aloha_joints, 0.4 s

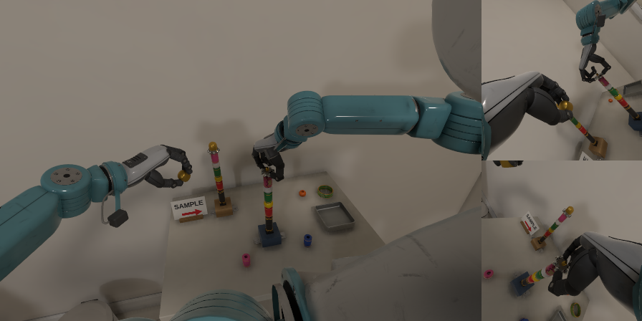R joints 96 -2 -85 81 56 -74 58, 526 129 253, 0 0 -100, 89 46 0, 18, tips 17 23 106, 17 68 107, 6 43 70. L joints 137 95 -133 110 151 -31 -70, 486 338 313, 43 -44 -79, -56 56 -62, 18, tips 15 -30 125, 24 -62 125, 7 -63 125. Torso joints 280. Base. Camera 23 213 635, 84 -3 -55, -9 -99 -9
[2.390, 1.666, -2.317, 1.925, 2.630, -0.538, -1.220, 0.18, 0.015, -0.030, 0.125, 0.024, -0.062, 0.125, 0.007, -0.063, 0.125, 1.677, -0.030, -1.488, 1.409, 0.974, -1.286, 1.021, 0.18, 0.017, 0.023, 0.106, 0.017, 0.068, 0.107, 0.006, 0.043, 0.070, 0.280, 0.000, 0.000, 0.000]

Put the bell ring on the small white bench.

[2.390, 1.666, -2.317, 1.926, 2.630, -0.538, -1.219, 0.03, 0.016, -0.043, 0.121, 0.023, -0.055, 0.123, 0.006, -0.057, 0.123, 1.688, -0.030, -1.477, 1.408, 0.985, -1.297, 1.014, 0.03, 0.017, 0.027, 0.105, 0.018, 0.064, 0.107, 0.006, 0.043, 0.065, 0.280, 0.000, 0.000, 0.000]
